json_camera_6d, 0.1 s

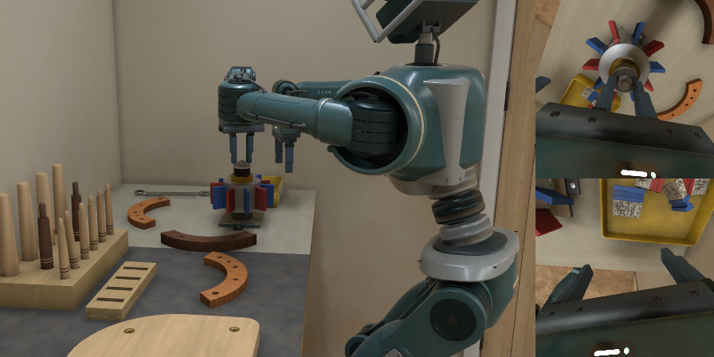R 46 -43 1802, 0 97 25, -22 -25 94, 110. L -69 -51 1635, -1 97 24, -94 7 -33, 29. Base. Camera 1271, 1 -97 -25
{"right": {"position": [0.046, -0.043, 1.802], "rotation": [-0.976, 0.051, -0.210, -0.216, -0.248, 0.944], "gripper": 0.110}, "left": {"position": [-0.069, -0.051, 1.635], "rotation": [0.337, 0.230, -0.913, -0.942, 0.071, -0.329], "gripper": 0.029}, "base": [0.000, 0.000, 0.000]}

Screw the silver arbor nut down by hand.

{"right": {"position": [0.046, -0.043, 1.802], "rotation": [-0.976, 0.049, -0.210, -0.216, -0.249, 0.944], "gripper": 0.110}, "left": {"position": [-0.069, -0.051, 1.635], "rotation": [0.709, 0.174, -0.683, -0.705, 0.166, -0.689], "gripper": 0.029}, "base": [0.000, 0.000, 0.000]}
